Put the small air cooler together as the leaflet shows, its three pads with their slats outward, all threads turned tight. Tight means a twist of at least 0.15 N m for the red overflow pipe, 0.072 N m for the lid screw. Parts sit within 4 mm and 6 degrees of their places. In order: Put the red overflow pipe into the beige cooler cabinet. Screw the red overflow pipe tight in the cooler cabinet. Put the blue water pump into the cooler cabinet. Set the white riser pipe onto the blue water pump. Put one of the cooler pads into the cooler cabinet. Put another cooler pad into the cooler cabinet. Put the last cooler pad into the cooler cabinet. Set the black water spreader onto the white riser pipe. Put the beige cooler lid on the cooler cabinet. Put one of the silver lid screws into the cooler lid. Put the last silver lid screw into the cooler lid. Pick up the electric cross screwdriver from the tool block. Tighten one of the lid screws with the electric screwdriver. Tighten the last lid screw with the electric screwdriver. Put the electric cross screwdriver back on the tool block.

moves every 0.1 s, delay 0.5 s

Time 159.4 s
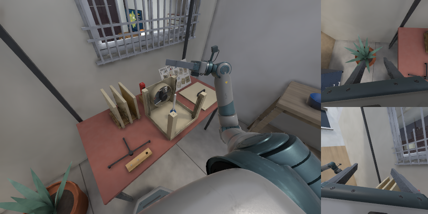C547 R505553383401489510505539592128e596627326 L345601266466591526561500580069e347549167

R408518477486485487500e451474533
R410520473488486485500e452470533
R412523469490487484500e452468531
R416525466492488482500e452465529
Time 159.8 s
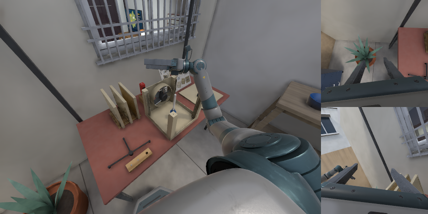C547 R479557383400493494491556582128e581624337 L345601266466591526561500580069e347549167

R420528465493490480500e453462527
R426530464495491479500e453459525
R432534465497493477500e455457522
R439537467499494477500e456455520
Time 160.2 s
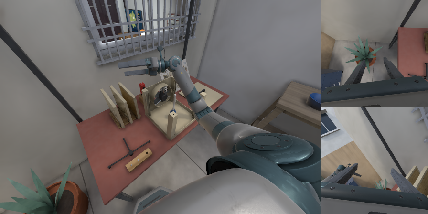C547 R450563376403504478487569571128e565617347 L346601266466591526561500580069e347549167

R446539471501496476500e458453518
R453541476503498476500e460452515
R459542482505500476500e462451513
R466542488507502476500e464450510
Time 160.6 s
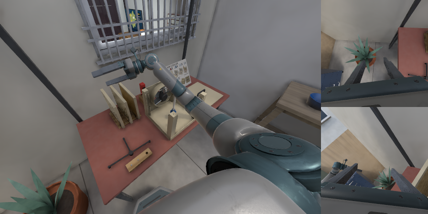C547 R424571366409522466494577564128e550606356 L346601266466591526561500580069e347549167

R473541495508503477500e466450508
R480539503510505478500e469450506
R486537510511506479500e471451504
R491534517512507480500e473454501
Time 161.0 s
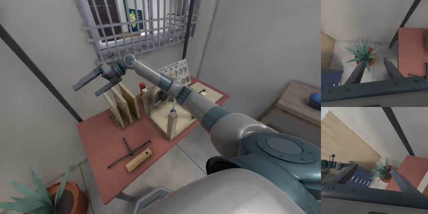C547 R407583357419544462510576564128e537592362 L346601266467591526561500580069e347549167

R496530523513508481500e476453500
R500526528513509483500e477454499
R503521532514510484500e479456497
R506516537514510485500e481458495 Le500498501
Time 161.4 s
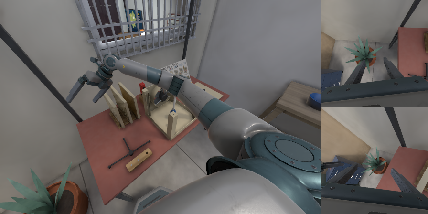C547 R398596355431565468530565570128e526577364 L346601266467591526561500580069e347549167

R509511539514510487500e482461495
R511507541514510488500e484463494
R512502541514510489500e486464493
R512498541514509490500e487466492
